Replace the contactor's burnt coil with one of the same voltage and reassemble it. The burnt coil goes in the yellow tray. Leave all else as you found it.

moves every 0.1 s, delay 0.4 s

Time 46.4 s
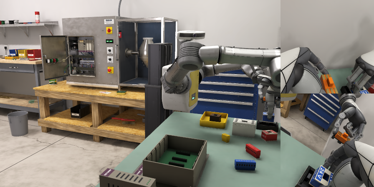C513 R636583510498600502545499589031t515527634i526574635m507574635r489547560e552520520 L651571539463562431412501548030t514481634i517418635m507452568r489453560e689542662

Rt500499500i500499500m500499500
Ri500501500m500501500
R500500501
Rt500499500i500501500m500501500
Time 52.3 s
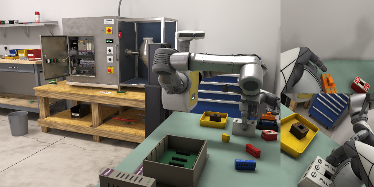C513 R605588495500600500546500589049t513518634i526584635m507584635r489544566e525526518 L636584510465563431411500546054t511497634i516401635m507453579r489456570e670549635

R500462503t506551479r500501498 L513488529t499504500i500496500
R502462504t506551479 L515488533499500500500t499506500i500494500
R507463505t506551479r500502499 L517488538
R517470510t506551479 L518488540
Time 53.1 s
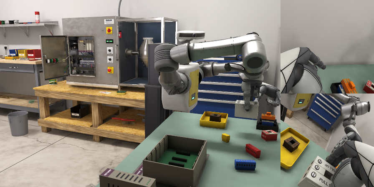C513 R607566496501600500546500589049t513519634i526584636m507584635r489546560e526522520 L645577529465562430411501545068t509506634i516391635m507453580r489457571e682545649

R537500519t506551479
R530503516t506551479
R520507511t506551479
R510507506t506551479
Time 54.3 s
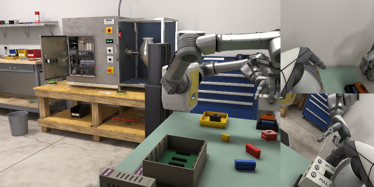C513 R636565510500600500546500589049t513519634i526584636m507584635r489547560e551512524 L652573542465562430411500545069t509507634i516391635m507453580r489457571e690542664

R500522501t506551479
R499522502t506551480
R499519502t506551480
R499515502t506551480
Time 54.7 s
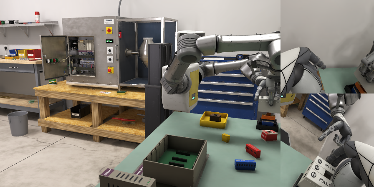C513 R636568510500600500546500589049t513519634i526584636m507584635r489547560e550513524 L652573542465562430411500545069t509507634i516391635m507453580r489457571e690542664

R499512501t506551479
R499511501t506551479
R500510501t506551480
R499511501t506551480
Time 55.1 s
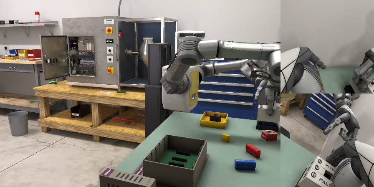C513 R636578510499600500546500589049t513519634i526584636m507584635r489547560e551515522 L652573542465562430411500545069t509507634i516391635m507453580r489457571e690542664

R499515501t506551480
R499518500t506551480
R499518499t506551480
Rt506552480i497473493
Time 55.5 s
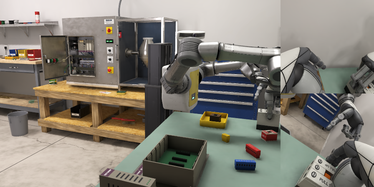C513 R636582510500600500546500589049t513518634i526583636m507584635r489547560e551516522 L652573542465562430411500545069t509507634i516391635m507453580r489457571e690542664

Rt506552480
R499516499t506552480
R499509499t506552480
R499501499t506552480
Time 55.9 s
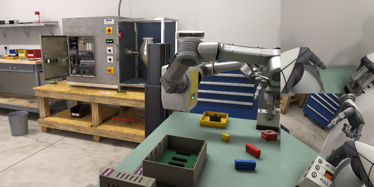C513 R636583510501600499546500589049t513517634i526582635m507583634r489547560e552517521 L652573542465562430411500545069t509507634i516391635m507453580r489457571e690542663

R499494499t506552480
R499489500t506551480
R499488502t506552480
R499491504t506552480
Rt506552480
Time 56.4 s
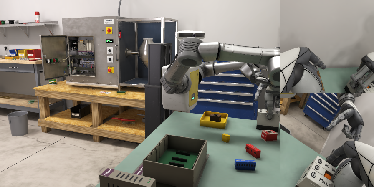C513 R636582510499600500546501589049t513518634i526583635m507583635r489547560e552517522 L652574542465562430411500545069t509507634i516391635m507453580r489457571e690542663

Rt506552480
Rt506552480
Rt506552480
Rt506552480
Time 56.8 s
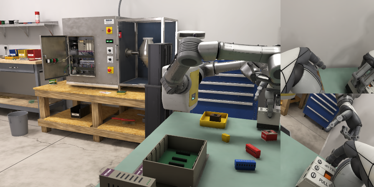C513 R636580510499600500546500589049t513517634i526583635m507583635r489547560e551516522 L652573542465562430411500545069t509507634i516391635m507453580r489457571e690542664

R499500502t506552480
R499505502t504543487i498478495m499479493
R499504501t501517497i499491499m500492498
Rt500499500i500501500m500500501
Rm500501500
Ri500501500
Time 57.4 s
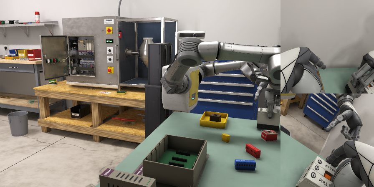C513 R636581510500600500546500589049t513517634i526583635m507583635r489547560e551516522 L652573542465562430411500545069t509507634i516391635m507453580r489457571e690542664

Rt500501500m500501499
Rt500499500i500502500m500502500
Rt499495500i500506500m500506500r500499503
Rt499492499i500510500m500509500r500499505
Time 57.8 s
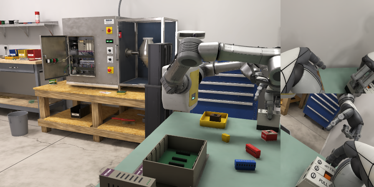C513 R636582510500600500546500589054t513515634i526585635m507585636r489547560e551516522 L652573542465562430411500545069t509507634i516391635m507453580r489457571e690542664

Rt499492500i500511500m500510500r500499506
Rm500507500r500499506
Ri500503500r500499505
R499497502t500499500i500501500r500498504
R499486502t499496500i500504500m500504500r500498503 L501496504
R499472501t500498500i500502500m500502500r500499502 L502492508
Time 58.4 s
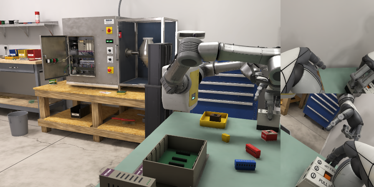C513 R636582510500600500546500589070t512508634i526594636m507594635r489546565e551516522 L652573542465562430411500545069t509507634i516391635m507453580r489457571e690542664

R497460502t499495500i500505500m500505500 L503488511
R493453502t499494500i500507500m500507500 L504488511
R489454501t499491500i500509500m500509500 L504489510
R486459501i500505500 L503490509
